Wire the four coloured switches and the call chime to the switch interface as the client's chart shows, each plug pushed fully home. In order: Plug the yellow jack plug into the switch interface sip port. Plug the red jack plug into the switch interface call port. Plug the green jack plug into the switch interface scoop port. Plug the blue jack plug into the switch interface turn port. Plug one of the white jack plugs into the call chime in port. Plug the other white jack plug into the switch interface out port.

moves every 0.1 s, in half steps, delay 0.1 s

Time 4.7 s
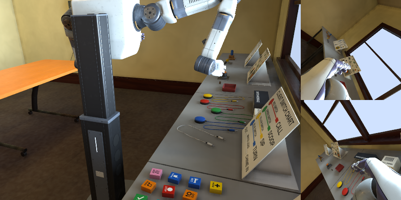C520 R572562549483531593598505517096t515488623i521606624m504606625r487607622l472604602e583477520 L478535700591500458458501409096t515512623i521394624m504394625r487393622l472396602e391570630

hold
R500504500 L500504500
R500514500e500514500 L500514500e500514500
R500526500e500526500 L500528500e500528500
R500540500e500540500 L500540500e500542500
R500550500e501550497 L500550500e501546497
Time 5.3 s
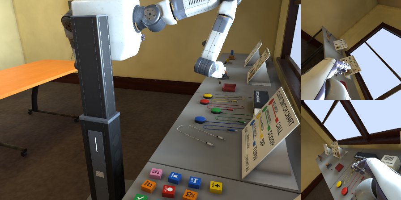C520 R572564549483531593598505517096t515488623i521606624m504606625r487607622l472604602e583480519 L478537700591501458458501409096t515512623i521394624m504394625r487393622l472396602e391572630

R500558500e502556495 L500556500e501550497
R500554500e501554497 L500554500e501550497
R500548500e500548500 L500548500e500546500
R500546500e500546500 L500546500e500546500
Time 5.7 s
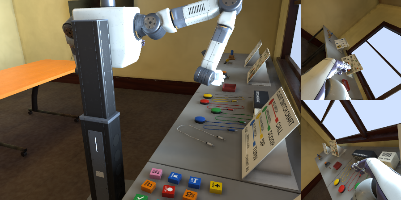C520 R572574549483531593598505517096t515488623i521606624m504606625r487607622l472604602e583490519 L478547700591501458458501409096t515512623i521394624m504394625r487393622l472396602e391581630

R500546500e500546500 L500546500e500546500
R500546500e500546500 L500546500e500546500
R500546500e500544500 L500546500e500544500
R500544500e500544500 L500544500e500544500
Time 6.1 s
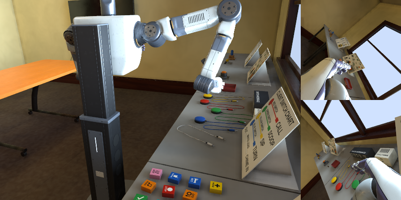C520 R572584549483531593598505517096t515488623i521606624m504606625r487607622l472604602e583499519 L478557700591500458458501409096t515512623i521394624m504394625r487393622l472396602e391591630

R500542500e500542500 L500542500e498544501
R500542500e499542503 L500542500e499544503
R500546500e500546500 L500546500e500546500
R500546500e500546500 L500546500e500546500
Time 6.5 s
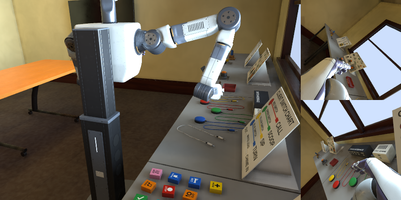C520 R572593549483531593598505517096t515488623i521606624m504606625r487607622l472604602e583508519 L478566700591501458458501409096t515512623i521394624m504394625r487393622l472396602e391599630

R500540500e499540503 L500540500e501544502
R500528500e499530507 L500528500e498538505
R500514500 L500514500e500522504
hold
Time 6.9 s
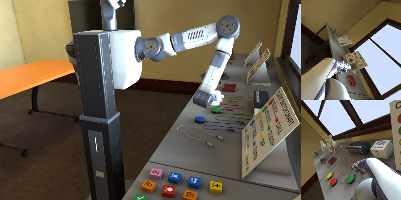C520 R572601549483531593598505517096t515488623i521606624m504606625r487607622l472604602e583516519 L478574700591500458458501409096t515512623i521394624m504394625r487393622l472396602e391608630

hold
hold
hold
hold
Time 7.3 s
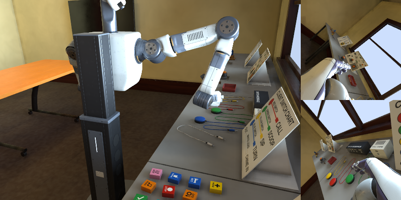C520 R572601549483531593598505517096t515488623i521606624m504606625r487607622l472604602e583516520 L478574700591501458458501409096t515512623i521394624m504394625r487393622l472396602e391609630

B500500499
B500500496
B501500490
B501500484
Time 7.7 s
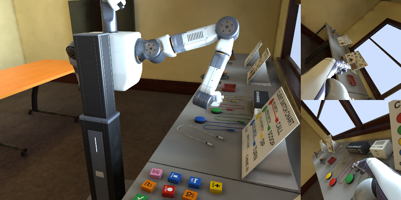C520 R572601549483531593599505516096t515488623i521606624m504606625r487607622l472604602e583516519 L479574700591500458458501409096t515512623i521394624m504394625r487393622l472396602e391609630

B502500478
B502500472
B502500466
B503500461
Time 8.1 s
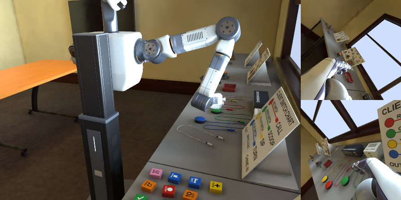C520 R573601540490531594599505509096t515488623i521606624m504606625r487607622l472604602e581516511 L491574698587500451451501413096t515512623i521394624m504394625r487393622l472396602e397609634

B504500457
B504501451
B504501446
B505501442
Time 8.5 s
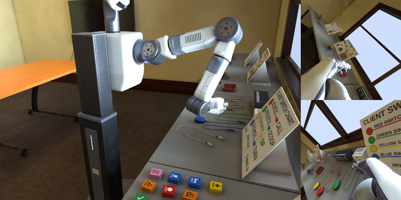C520 R572601525503531595600505496096t515488623i521606624m504606625r487607622l472604602e576516496 L511574692580500440440501420096t515512623i521394624m504394625r487393622l472396602e409609641

B506501437
B506501433
B506502429
B507503426
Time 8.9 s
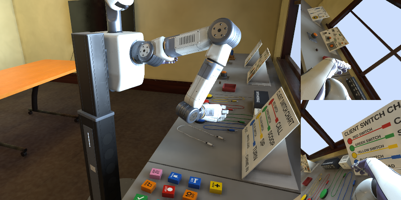C520 R567601504520531593597505477096t515488623i521606624m504606625r487607622l472604602e566516475 L538574679567500426426501433096t515512623i521394624m504394625r487393622l472396602e428609648

B508503423
B508504421
B508505417
B508505416
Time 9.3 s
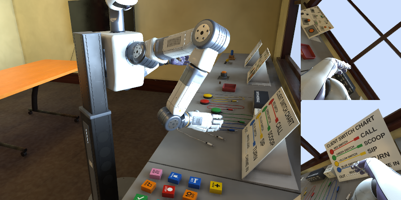C520 R555601481541531586590505456096t515488623i521606624m504606625r487607622l472604602e549516454 L567574658549500413413501451096t515512623i521394624m504394625r487393622l472396602e452609653

B508506414
B507507413
B507507412
B507507411
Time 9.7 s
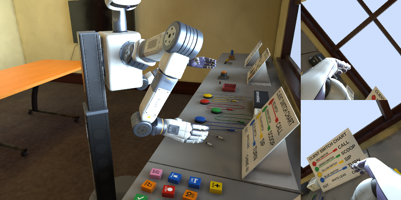C520 R535601460561531573576505435096t515488623i521606624m504606625r487607622l472604602e523516435 L591574629525500403403501475096t515512623i521394624m504394625r487393622l472396602e478609652

B507508410
B506509410
B505509413
B504509413
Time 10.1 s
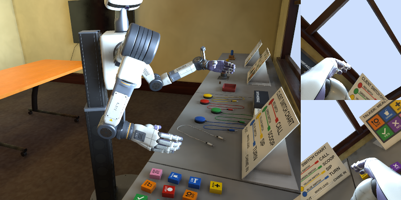C520 R509601445578531555556505417096t515488623i521606624m504606625r487607622l472604602e491516424 L607574594499500400400501501096t515512623i521394624m504394625r487393622l472396602e504609645

B504509414
B504509416
B503509418
B501508420
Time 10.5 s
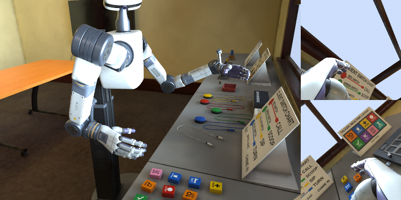C520 R484601439588531536537505407096t515488623i521606624m504606625r487607622l472604602e458516423 L612574562478500403403501522096t515512623i521394624m504394625r487393622l472396602e526609633

B501507424
B501507426
B500507429
B500506434
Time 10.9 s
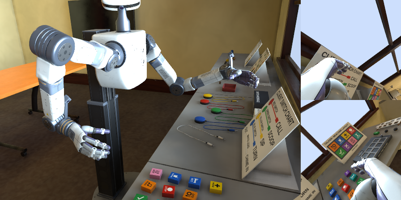C520 R454601438594531513512505401096t515488623i521606624m504606625r487607622l472604602e427516428 L608574525454500411411501546096t515512623i521394624m504394625r487393622l472396602e541609618

B500506439
B499505442
B499504446
B500504451
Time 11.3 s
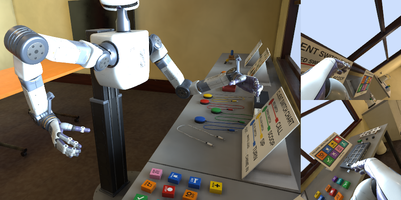C520 R432601442595531496495505400096t515488623i521606624m504606625r487607622l472604602e403516438 L600574501439500421421501561096t515512623i521394624m504394625r487393622l472396602e550609603

B500503457
B499503462
B499502467
B499502472
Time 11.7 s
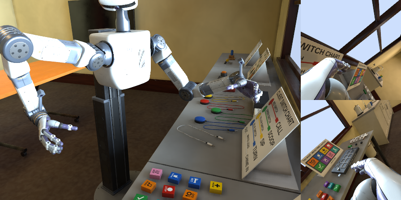C520 R417601447594531485482505402096t515488623i521606624m504606625r487607622l472604602e387516446 L591574485430500429429501570096t515512623i521394624m504394625r487393622l472396602e554609592

B499501479
B500501485
B500501491
B500500496
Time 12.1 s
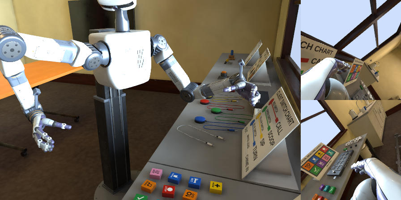C520 R410601450593531479477505403096t515488623i521606624m504606625r487607622l472604602e379516452 L586574478426501433433501574096t515512623i521394624m504394625r487393622l472396602e556609586

hold
hold
hold
Lm500501500
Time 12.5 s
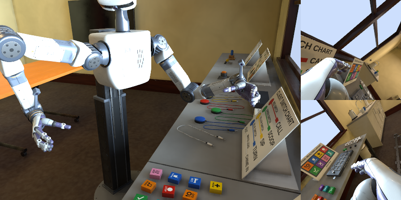C520 R410601450593531479476505403096t515488623i521606624m504606625r487607622l472604602e379516453 L586574477426501433433501574096t515512623i521394624m504394625r487393622l472396602e556609585

Li498500500m500515500r500508501l500501501
Li496500500m500547485r500538496l502520507
Li495500500m501555465r502563471l505552498
Lm502542453r502554450l507563471
Li498500500m502518464r502527451l505542452
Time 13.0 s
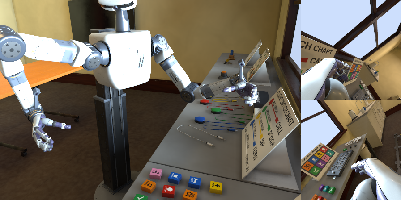C520 R410601450593531479476505403096t515488623i521606624m504606625r487607622l472604602e379516453 L586574477426501433433501574081t515512623i517394624m504438611r487433616l474419609e556609585

Lr501505472
Ll501500484
Ll501500498
L504504516503494501500t500489501i500511501m500500499r500500499l500500497
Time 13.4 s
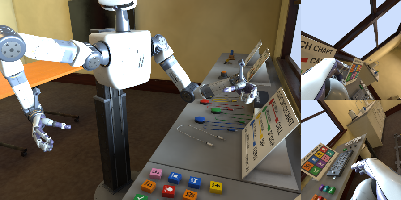C520 R410601450593531479476505403096t515488623i521606624m504606625r487607622l472604602e379516453 L586574477426501433433501574072t515512623i516395624m506456575r490460568l478462563e556609585

L511512548508484503500l500499497
L516520581514474506500t500487501i500513500
L519522600519470506500t500490496i499513489
L521524604519468506500t500489490i500514484
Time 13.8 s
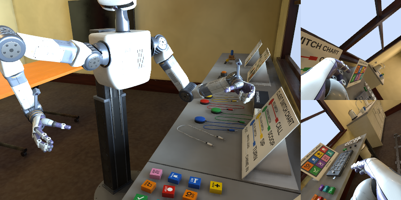C520 R410601450593531479476505403096t515488623i521606624m504606625r487607622l472604602e379516452 L588576485432503427426496568055t515501624i516407625m506456574r490460566l479461560e554611594

L522526605519466506500t501487483i501511484
L521526604520466508500i502510492
L521524604522466507500t501489491i502510497e460500590
L521524604522466507500t500489497i501512500
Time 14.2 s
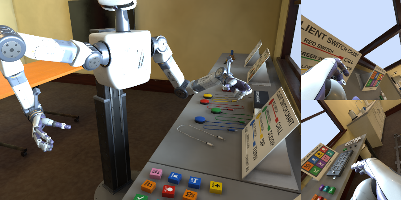C520 R410601450593531479476505403096t515488623i521606624m504606625r487607622l472604602e379516453 L592581503448510415415486551033t516487612i516422609m506456574r490460566l479461560e549612616

L522526605520466508500t501490499i500505500
L522526605520466508500t501491499i500505500
L522528605522466507500t500499499i501504498m500500499r500500499l500500499
L521526604522466507500t499503500i500502500m500501500l501500500
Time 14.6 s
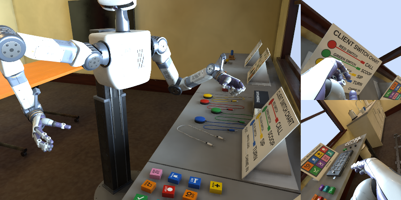C520 R410601450593531479476505403096t515488623i521606624m504606625r487607622l472604602e379516453 L596586523468519407407476527015t517475607i517433608m506456574r490460566l479461560e539611631

L521528604522466507500t500500501m500500501l501500500
L523526603520466508500t501497500m500500501l500500501
L523528603522466507500
L522528601522466507500t500494497i501507497m500500498r500500499l500500499
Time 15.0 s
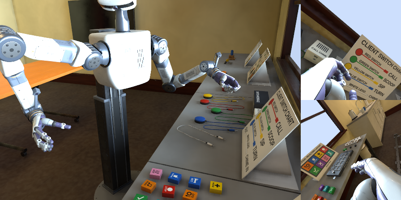C520 R410601450593531479476505403096t515488623i521606624m504606625r487607622l472604602e379516453 L601592546491533406405469498012t517473607i517435608m506457574r490460566l479461559e529610641

L523528603522464507500t500499500i500501500m500499500r500500501l501500500
L523528603520464508500i500499500r500500501
L522528601520464508500m500500501
L522528601522466507500
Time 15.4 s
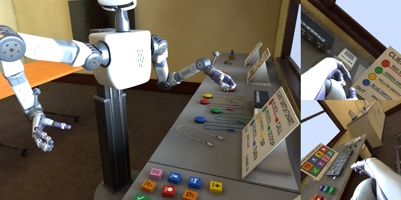C520 R410601450593531479476505403096t515488623i521606624m504606625r487607622l472604602e379516453 L606597563509544411409467475007t517469605i518438607m506456574r490460566l479461559e521608646

L524526600522466507500
L524526600522466507500
L524528600520464508500
L524526600522464507500e490492512
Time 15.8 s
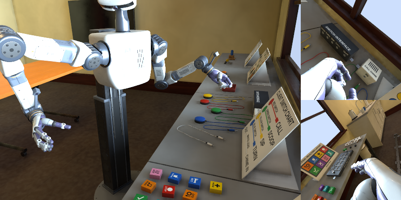C520 R410601450593531479476505403096t515488623i521606624m504606625r487607622l472604602e379516453 L610602583526556422419468450010t518471606i518435607m506456574r490460566l479461560e516607649

L524522600522464507500e498490514
L524516600522466507500e505488513
L525514597520464508500e509490509
L525514597520464508500e513488509
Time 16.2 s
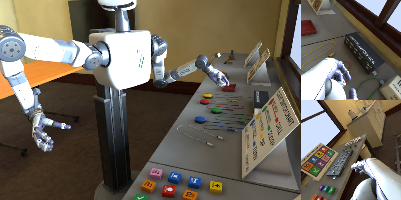C520 R410601450593531479476505403096t515488623i521606624m504606625r487607622l472604602e379516453 L616607606541569440437474427010t518471606i518435607m506457574r490460566l479461560e514606651

L525516597522464507500e516490510
L526518599522466507500e518490509
L525520597522466507500e520490508
L525520597522464507500e522488509
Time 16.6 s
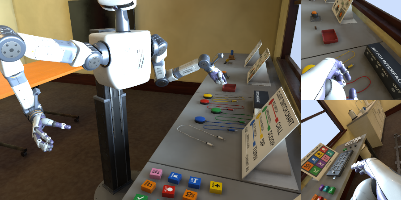C520 R410601450593531479476505403096t515488623i521606624m504606625r487607622l472604602e379516453 L621611626549578461458482411010t518471606i518435607m506457574r490460566l479461560e517604653

L525524597522464507500e526488507
L525526588519468506500e525490505
L521530577516472505500
L515528557513478504500
